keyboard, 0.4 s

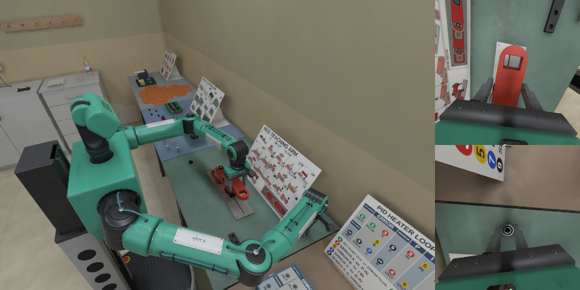R 339 899 592, 0 100 0, -78 -1 -63, 27. L 58 782 767, -1 100 1, -91 0 -41, 63. Base. Camera 1713, -3 58 81, 100 4 0

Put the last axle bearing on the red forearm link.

R> a10 r39 w9 x26 L> a7 r36 w9 q4
